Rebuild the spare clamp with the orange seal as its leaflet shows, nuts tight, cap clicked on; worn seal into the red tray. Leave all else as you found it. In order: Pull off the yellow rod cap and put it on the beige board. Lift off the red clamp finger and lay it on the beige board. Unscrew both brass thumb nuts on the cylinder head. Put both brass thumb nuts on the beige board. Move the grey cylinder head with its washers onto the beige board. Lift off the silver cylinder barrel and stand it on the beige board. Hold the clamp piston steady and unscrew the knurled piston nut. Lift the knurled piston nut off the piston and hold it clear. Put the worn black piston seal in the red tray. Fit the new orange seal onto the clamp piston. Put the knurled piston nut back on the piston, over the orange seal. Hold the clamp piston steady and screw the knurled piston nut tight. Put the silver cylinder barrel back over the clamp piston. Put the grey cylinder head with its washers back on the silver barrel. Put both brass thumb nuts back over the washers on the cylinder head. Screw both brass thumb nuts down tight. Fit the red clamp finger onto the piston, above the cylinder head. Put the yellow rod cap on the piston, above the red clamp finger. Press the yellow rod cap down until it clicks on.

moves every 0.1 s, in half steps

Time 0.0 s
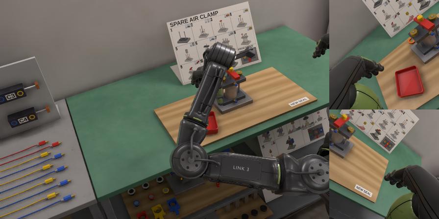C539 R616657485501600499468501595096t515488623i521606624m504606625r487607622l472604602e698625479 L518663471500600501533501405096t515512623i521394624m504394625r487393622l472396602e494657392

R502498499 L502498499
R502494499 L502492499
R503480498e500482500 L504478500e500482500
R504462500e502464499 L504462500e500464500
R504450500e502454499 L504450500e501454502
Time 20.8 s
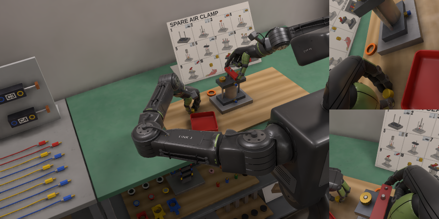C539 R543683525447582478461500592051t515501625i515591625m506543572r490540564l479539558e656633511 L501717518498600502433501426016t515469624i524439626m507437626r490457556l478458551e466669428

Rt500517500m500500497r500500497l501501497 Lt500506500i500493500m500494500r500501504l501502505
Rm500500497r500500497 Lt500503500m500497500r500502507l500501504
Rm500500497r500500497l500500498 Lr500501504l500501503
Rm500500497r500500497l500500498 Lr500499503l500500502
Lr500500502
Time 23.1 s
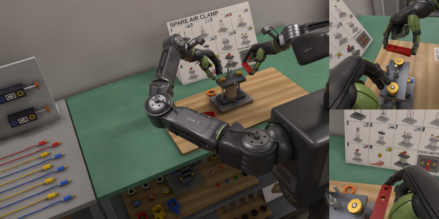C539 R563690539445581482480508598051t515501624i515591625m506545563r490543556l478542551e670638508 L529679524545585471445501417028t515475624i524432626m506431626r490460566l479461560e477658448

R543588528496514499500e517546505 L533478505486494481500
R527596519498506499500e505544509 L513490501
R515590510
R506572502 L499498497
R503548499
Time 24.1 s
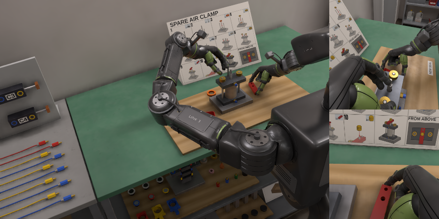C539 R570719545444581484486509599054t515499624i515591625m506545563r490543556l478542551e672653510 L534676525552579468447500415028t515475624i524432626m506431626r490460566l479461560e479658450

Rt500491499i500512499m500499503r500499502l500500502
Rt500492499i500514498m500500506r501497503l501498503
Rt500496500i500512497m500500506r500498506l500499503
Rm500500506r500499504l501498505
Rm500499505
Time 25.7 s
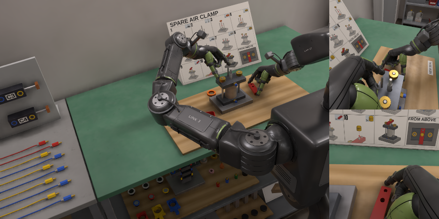C539 R570719545444581485486509599064t515491624i516596626m506544575r490540566l478539559e672653510 L534676525552579467447500415063t515505625i518399625m505456586r490460566l479461560e479658450

Lm501502484
Lm501501494
Lm500500497
Ri499494501
Ri499495500
R500488494 Lt500483502i500512501
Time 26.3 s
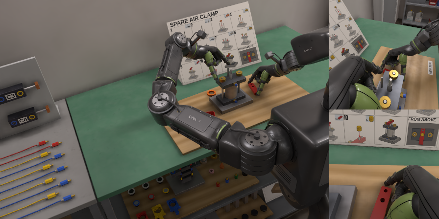C539 R570719545444581485486509599063t515491624i515595627m506544575r490540566l478539559e672653510 L534676525552579467447500415070t515512623i515397625m506456574r490460566l479461560e479658450

R499462493i498496500
R492428493500502500500i499503500e495458496 Lt500486501i500511500
R483406484502504501500i500509499e496448494 Lt500491499i500509499
R470400473504506501500t500513500i501493499e486452497 Lt500490500i500511500
R457406463507508505500i501492499e471456501 Lt500488500i500512500
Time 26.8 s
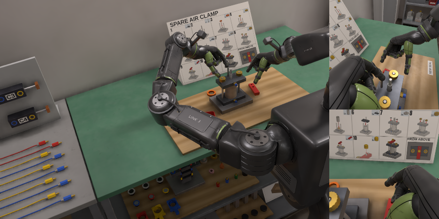C539 R565698541443581488490507599053t515499625i515590627m506544575r490540566l478539559e671643509 L534676525552579467447500415037t515489625i516418626m506456574r490460566l479461560e479659450

R446414457509510506500t500511500i501493499 Lt500489500i500512500
R443416455509510506500t500510499i500492499 Lt500491500i500506500
R450426458507510505500t500512500i500489500 Lt500498500i500505500
R461442467507508503500t500511500i500488500 Lt500498500i499503500
R477462478506504502500t500511500i500490500 Lt500499499i500503499
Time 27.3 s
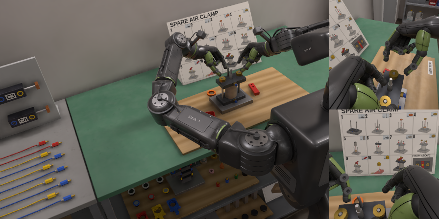C539 R552679531439579499498500600029t515515624i515576626m506544575r490540566l478539559e660633510 L534676525552579467447500415022t515480625i515428626m506457574r490460566l479461560e479658450

R489482489t500509500i500495500e486486498 Lt500492498i500508498m500500498r500500499l500499498
Rt500499500i500497500 Lt500497500i500503500m500499500r500499500l500499500
Rt501504499i501491498m500500498r500500499l501500499 Lt500493499i500507499m500500499r500499499l500500499
Rt500501500i500497500m500499500r500501500l501500500 Lt500503501i500497501m500500501r500500501l500500501
Rt500508499i500493499m500500499r500500499l500500499 Lt500503501
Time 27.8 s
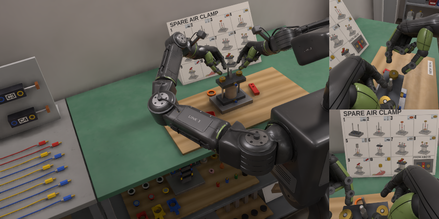C539 R552678531438579499499500600019t515522624i516568625m506543574r490540565l479539559e658631509 L534676525552579467447500415015t515475624i516432625m506457573r490460566l479461559e479658450

R501500498t500501500i499500500m500500501r500500501l500500501 L501500498t500504501l500500501
R501512498i500503500 L501512498
R502524501 L500524500
R502526501 L500526500
R501522498 L501522498
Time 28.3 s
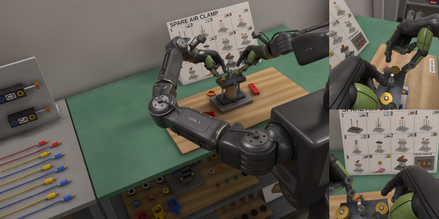C539 R552683531438579499498500600019t515523624i516570625m506544574r490540566l479539560e658634510 L534681525552579467447500415019t515477625i516430625m506456574r490460566l478461560e479661450

R501520498 L501518496
R501520498 L501516498
R501518498 L501518498
R501516498t500505500i500496500 L501518498t500492500i499506500
R501510498t500511500i500490500 L499510497t500487500i500512500
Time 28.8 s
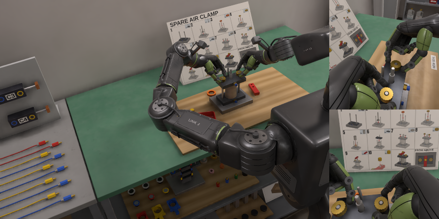C539 R552689531438579499498500600016t515525624i516568625m506544574r490540566l479539560e658637512 L534686525552579467447500415014t515473625i515433626m506457574r490460566l478461560e479664449

Ri500490500 Lt500494499i500504499
Rt500502500i500498500 Lt502483494i503516494m500500498r500500498l501500498
Rt502516494i503485494m500500498r500500498l500500498 Lt503469486i505530486m500500497r500500497
Rt503530487i505470486m500500497r500500497 L501498498t505461481i507538480m500500497l501500497
Rt504537482i506464481m500500497r500500497l501500497 Lm500500497r500500497
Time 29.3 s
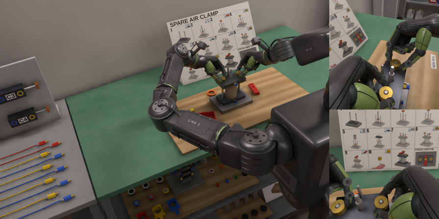C539 R552689531438579499498500600008t515530623i517564625m506544572r490540564l478539558e657637512 L534687525552579467447500415007t516468624i517436625m506456571r490460564l479461557e479664449

Rm500500497r500500497 Lm500500497r500500497l500500497
Rt505537482i506463480m500500497r500500497l501501497 L497496501500498500500m500500497r500500497
R502498501500490500500m500500497r500500497e512496496 L498496499500488500500i506536481m500500497r500500497l500500498
R501498503500478500500m500500497r500500497l500500498e517498494 L496496499500476500500m500500497r500500497l500499498
R501500503500468500500i507464481m500500497r500501497l500500498 L495496496500466500500
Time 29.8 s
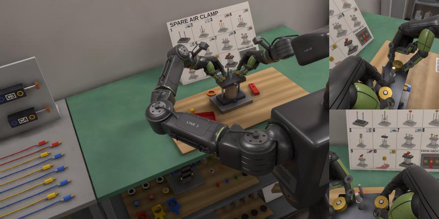C539 R552689531439579492487500599008t516530624i515564625m507544567r490540560l479540554e659637511 L534686525555579473457499410007t515468624i516436625m506456566r491460559l479460554e476664446

R501500503498460499500 L495496496502460501500m500500497r500499498l500499498
R499500502499456497500m500500497r500501498l500501498e515502495 L495498496502456501500e469482455
R499500502501456498500e511492494 L495498496500454500500
R499500502500456500500 L496498494500456500500m500499499r499499499l500499499
R499500502500458500500m500501498r499501499l500501499 L496498494500456500500
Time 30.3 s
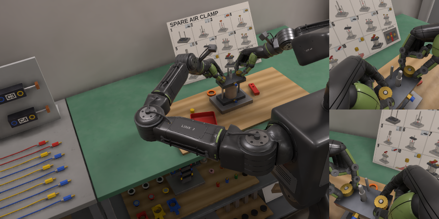C539 R552689531447579469450500586008t516531624i516564625m507544564r490541557l478541552e664636509 L534687525561579497495500400008t515468624i516436625m506456563r490459557l478459552e469660435

R497500501500458500500 L496498494500456500500
R497500501500456500500 L497498492500456500500r500499499
R497500501500454500500r500501499 L497498492500456500500
R496500500500454500500 L497498492500454500500
R496500499500456500500 L497498492500454500500
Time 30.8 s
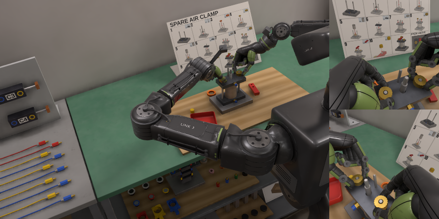C539 R552689532463579451420500560009t516530624i516564625m507545563r490542556l478542551e661649513 L534687525558579522536500407008t516468624i516436625m506455563r490458556l478458551e466654431

R496498499500456500500 L497496490499456502500e506488511
R497498497500462500500 L497494492500464500500e509488515
R497496497500474500500t502531487i505470486 L497494492502472501500t504470486i505530486r500499500
R498496495501486498500t501512496i502488496 L497494492502484501500t501488496i501512496
R500498496t500499500i500501500 L496496494t500501500i500499500r500501500
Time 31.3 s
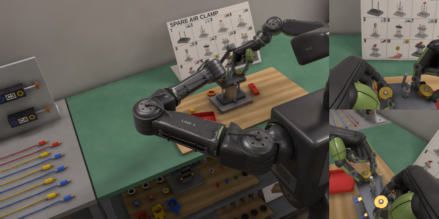C539 R551689532476579443408500538010t516530624i516565625m507545563r490542556l478542551e653655516 L534686525551578536557500418009t516469624i515435625m506455563r490457556l478458551e468652434

Rt500497500i500503500 Lt500502500i501497500r500501500
R500500496500500500500t500495500i500504500 Lt500504500i501496500
Rt500493500i500506500m500499505r500498503l500499503 Lt499508500i500494500m500501505r500501502l500501503
Rm500498507r500498506 Li499494500m500500506r500501506
Rt499497500i499501500m500499508r500498506l501498506 Lt499504500i499498500m500500506l501502506
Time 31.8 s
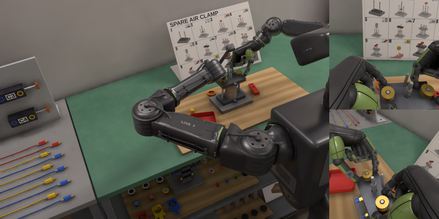C539 R551689532477579443408500538020t516522624i516572625m507543568r490540560l478541554e653655516 L533686524551578536557500418021t515478624i516427625m506456568r490459560l478459554e468652433

Rm500500506r500500503 Li499502500m500500506
Rm500500504r500500502l500500503 L503498499t500499500m500501505r500500502l500500503
R503496499t500501501r500500502l500500502 L503498499r500500502l500500502
Rm499500502r500500502 L503498499r500500502
Rr500500502 Lr500500502
Rr500500502l501500501 Lr500500502l500500501
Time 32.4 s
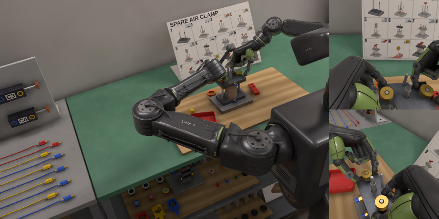C539 R551689532477579443408500538019t515523625i515571625m506543574r490540565l478539559e653655516 L534686524551578536557500418019t515477624i515429625m506457573r490459565l478461559e468652434

hold
R503498499500506500500 L499498497500502500500
R507498499500516500500 L495498496500506500500
R511498500500530500500 L491498496500510500500
R513498499500542500500e547464485 L491498496500512500500
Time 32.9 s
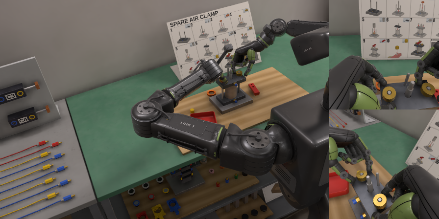C539 R553689533468579447415500553019t515523625i515571625m506543574r490540566l479539560e657654515 L532686524553579533553500415019t515477624i515429625m506457574r490459566l478461560e467653432

R515496500502550501500e549450481 L491498494500512500500
R515496500502552501500 L491498494500512500500
R513496499500552500500 L491498496500510500500
R512500498500546500500 L493500497500508500500
R512496498500542500500e507454483 L493498497500510500500
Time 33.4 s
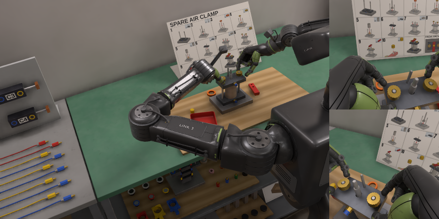C539 R555689533448579467447500585019t515523625i515571625m506543574r490540566l479539560e667638509 L530686523555579527544500410019t515477624i515429625m506457574r490459566l478461560e466653429

R510496497500536500500e506482491 L493498495500510500500
R509496495499528502500 L492498499500508500500
R513496479499516502500 L487498516500506500500
R515498467500506500500 L487498533
R502498475 L501498524
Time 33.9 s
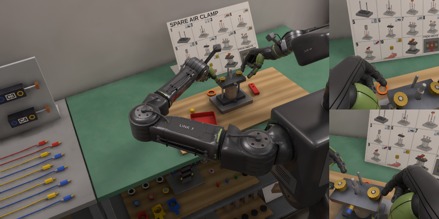C539 R558688529443579477462500592019t515523625i515571625m506543574r490540566l479539560e670636507 L527686528557579524539500408020t515478624i515429625m506457574r490459566l478461560e466653429

R484498491 L519498506
R476498497 L526498500e508494516
R473498493 L530498501e508492516
R471498486i501498501 L536500508t507499501e514494525
R471500486i502495500 L537500509t510496501
